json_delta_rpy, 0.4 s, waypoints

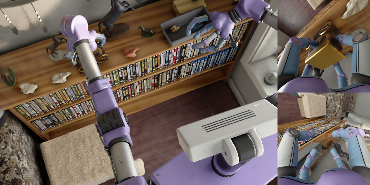R 521 -372 1004, 25 75 -61, 78 21 58, 80, tips 0 -50 179, 49 0 179, 0 49 179, -50 0 179. L 783 42 969, 15 -11 -98, 11 99 -10, 110, tips 0 66 178, 40 0 174, 0 -64 179, -43 1 174. Camera -8 250 2257, 35 -20 -92, -57 -82 -4

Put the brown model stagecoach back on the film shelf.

{"right": {"position": {"x": -0.2, "y": 0.0, "z": 0.1}, "thumb": {"thumb_x": 0.0, "thumb_y": -0.1, "thumb_z": 0.0}, "index": {"index_x": 0.1, "index_y": 0.0, "index_z": -0.1}, "middle": {"middle_x": 0.0, "middle_y": 0.1, "middle_z": -0.1}, "ring": {"ring_x": -0.1, "ring_y": 0.0, "ring_z": -0.1}}, "left": {"position": {"x": 9.0, "y": -1.1, "z": -17.3}, "rotation": {"roll": -0.3, "pitch": -0.7, "yaw": 0.1}, "grip": 0.49, "thumb": {"thumb_x": 0.0, "thumb_y": -35.2, "thumb_z": -10.3}, "index": {"index_x": -18.8, "index_y": 1.9, "index_z": -7.4}, "middle": {"middle_x": -2.5, "middle_y": 48.9, "middle_z": -19.0}, "ring": {"ring_x": 22.1, "ring_y": 1.6, "ring_z": -9.0}}}
